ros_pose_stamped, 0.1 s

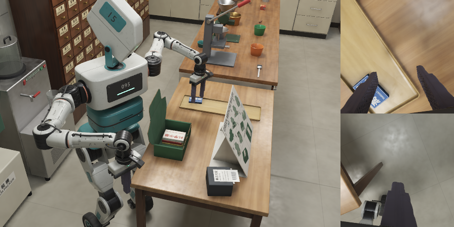R 500 -260 944, 0 0 -100, 1 -100 0, 0. L 139 518 896, 0 -1 -100, 15 -99 1, 74. Base. Camera 1353 -806 2033, -60 55 -58, 66 75 2
right_pose: {position: {x: 0.5002, y: -0.2597, z: 0.9436}, orientation: {x: -1.000, y: -0.006, z: -0.002, w: 0.001}}
right_gripper: {position: 0.0000}
left_pose: {position: {x: 0.1389, y: 0.5180, z: 0.8956}, orientation: {x: 0.997, y: 0.073, z: -0.002, w: 0.004}}
left_gripper: {position: 0.0742}
base: {forward: 0.0000, left: 0.0000, turn_left: 0.000}

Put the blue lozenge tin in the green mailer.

right_pose: {position: {x: 0.4996, y: -0.2600, z: 0.9424}, orientation: {x: -1.000, y: -0.006, z: -0.001, w: 0.000}}
left_pose: {position: {x: 0.1149, y: 0.5491, z: 0.8897}, orientation: {x: 0.972, y: 0.236, z: -0.019, w: 0.004}}
